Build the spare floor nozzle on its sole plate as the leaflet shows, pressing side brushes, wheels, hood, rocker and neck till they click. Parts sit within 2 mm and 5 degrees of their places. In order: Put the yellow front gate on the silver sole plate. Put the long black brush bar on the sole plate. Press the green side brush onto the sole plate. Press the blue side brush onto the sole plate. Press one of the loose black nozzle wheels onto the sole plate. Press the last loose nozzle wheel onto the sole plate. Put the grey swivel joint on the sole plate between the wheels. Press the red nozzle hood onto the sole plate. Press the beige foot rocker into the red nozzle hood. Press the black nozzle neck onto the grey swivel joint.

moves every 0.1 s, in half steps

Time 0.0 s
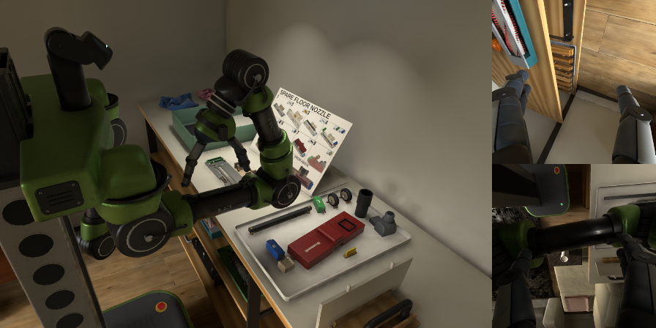C532 R481604410500600500587500549126t500425646i512574647m488574647e519630434 L405748548512588546415533459126t500575645i512426647m488426647e374706454

R498500498
B501502504
B504507515
L498500500 B508514530
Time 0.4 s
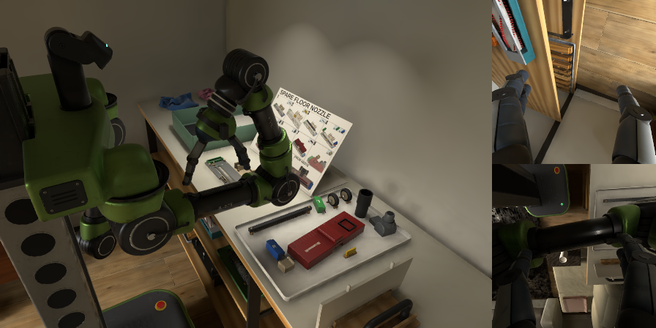C532 R481604414500600500585500552126t500425646i512574647m488574647e518630437 L401747550511588547416533457126t500575645i512426647m488426647e373706455

B511522544
B514528556
B516533565
B518536571
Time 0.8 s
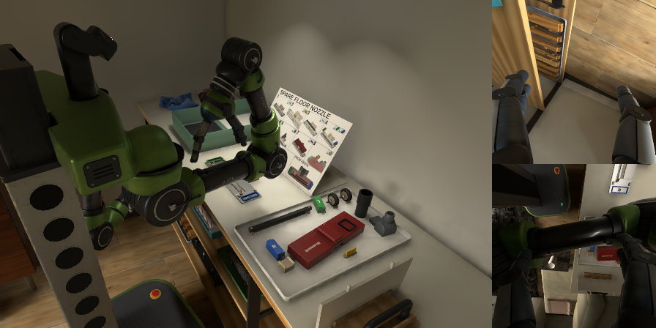C532 R480604443500600500575500566126t500425646i512574647m488574647e513630468 L378748563502588548425533443126t500575645i512426647m488426647e367706463

B518537574
B517537575
B516535571
B515531564
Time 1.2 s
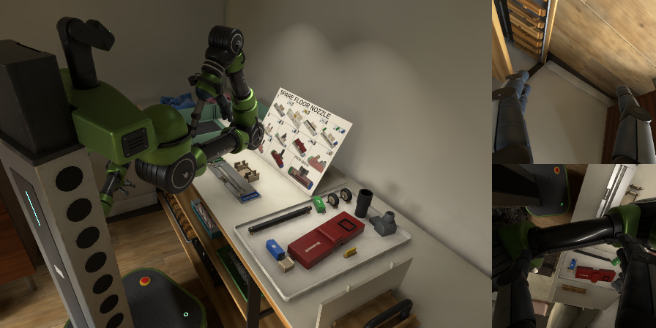C532 R471604477500600500560500580126t500425646i512574647m488574647e498630509 L346748573493588547439533428126t500575645i512426647m488426647e357706473

R499498496 B513526554
B511520542
B507513527
B503507512
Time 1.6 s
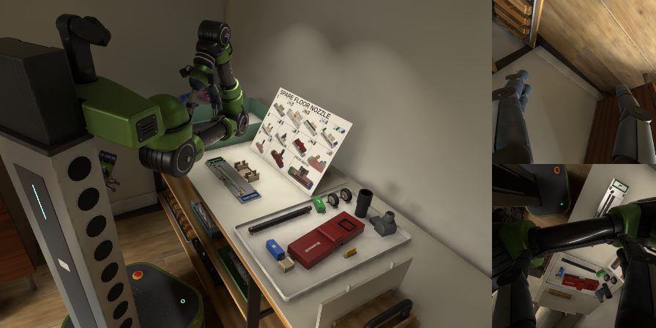C532 R465604493500600499551501586126t500425646i512574647m488574647e486629532 L330748575488588546447533422126t500575645i512426647m488426647e350706477

hold
hold
hold
hold
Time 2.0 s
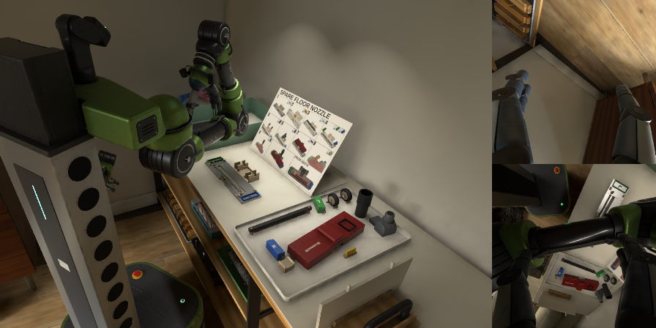C532 R464604493500600500551500586126t500425646i512574647m488574647e485629533 L329747575487588546447533422126t500575645i512426647m488426647e350706477

hold
hold
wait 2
R496496499 L498498500
R496490501e502496498 L498492500e498492502
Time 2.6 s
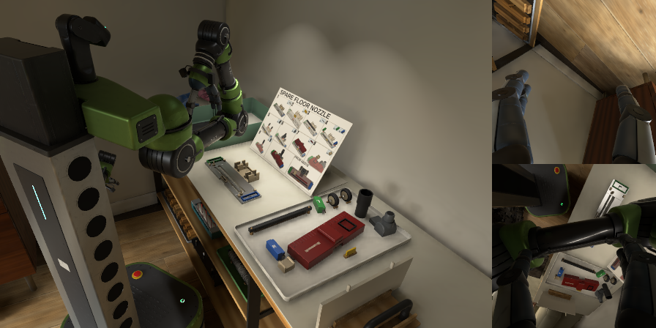C532 R464604493500600500551500586126t500425646i512574647m488574647e485629533 L329747575487588546447533422126t500575645i512426647m488426647e350706478

R496482501e502486498 L498482500e498482502
R498472498e502478498 L498472498e498470502
R498464498e502468498 L498464498e498462502
R498454498e502460498 L498456498e498454502
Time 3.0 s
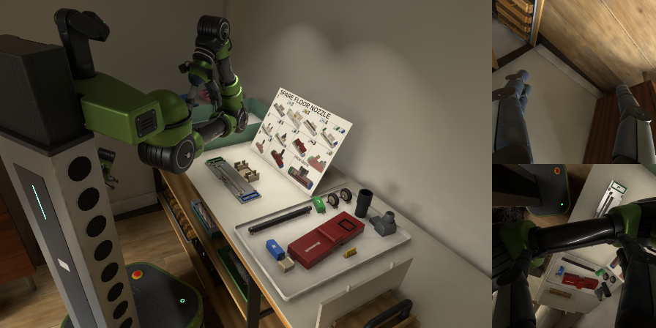C532 R464600493500600500551500586126t500425646i512574647m488574647e485625533 L329743575487588546447533422126t500575645i512426647m488426647e350702478

R496446499e502450498 L498448500e498450502
R496438499e502442500 L498440500e499448504
R496432499e502438500 L498434500e499448504
R498436500e502442500 L500438500e499448504
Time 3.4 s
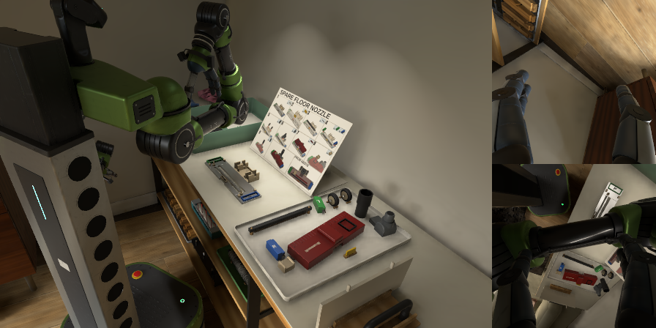C532 R464590493500600500551500586126t500425646i512574647m488574647e485615533 L329734575487588546447533422126t500575645i512426647m488426647e350693478

R498440500e502444500 L500440500e499448504
R498448498e502452498 L498448500e498448502
R496448499e502452498 L498448500e498446502
R496446499e502452498 L498448498e498446502
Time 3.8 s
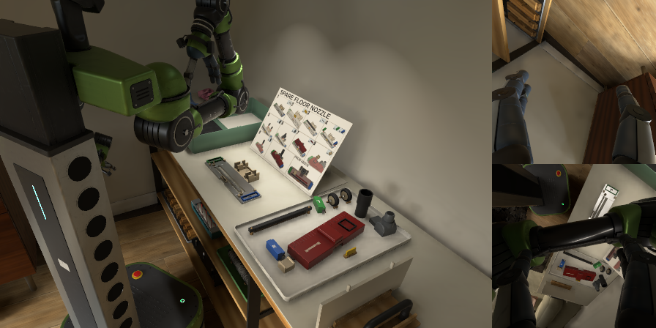C532 R464582493500600500551500586126t500425646i512574647m488574647e485606533 L329725575487588546447533422126t500575645i512426647m488426647e350684478

R496444499e502448498 L498446498e498446502
R496444499e502450498 L498448498e498446502
R496444499e502450498 L498446500e498446502
R496446501e502452498 L498448500e498446502
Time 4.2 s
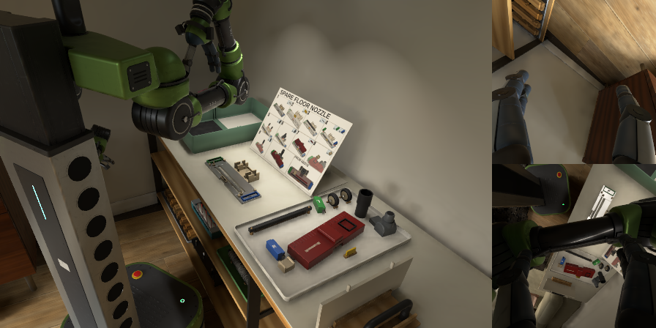C532 R464573493500600500551500586126t500425646i512574647m488574647e485597533 L329716575487588546447533422126t500575645i512426647m488426647e350675478

R496444501e502450498 L498444500e499446504
R498444500e502450498 L498446500e498446502
R498444498e504450497 L498446498e498446502
R498446498e504452497 L498448498e498446502
